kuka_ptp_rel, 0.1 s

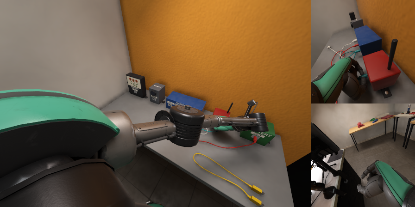R joints 38 22 -10 95 -20 -97 123, 610 -402 240, 77 -13 -63, -28 -95 -15, 10, tips 15 29 124, 15 65 125, 7 44 74, -10 40 66, -21 39 60. L joints 69 -8 -80 29 29 -96 152, 612 104 32, 37 9 -93, 25 -97 0, 0, tips 18 -36 106, 19 -56 108, 7 -45 62, -10 -43 55, -22 -42 51. Torso joints 325. Base. Head 43 38. Camera 84 59 552, 55 54 -64, 69 -73 -3

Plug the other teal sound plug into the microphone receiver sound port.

R: PTP_REL {A1 0.00, A2 0.01, A3 0.03, A4 -0.06, A5 0.03, A6 0.05, A7 0.00}
R: GRIP(10.3)
L: PTP_REL {A1 -0.45, A2 0.86, A3 -0.57, A4 1.96, A5 -1.22, A6 0.24, A7 2.01}
L: GRIP(0.0)
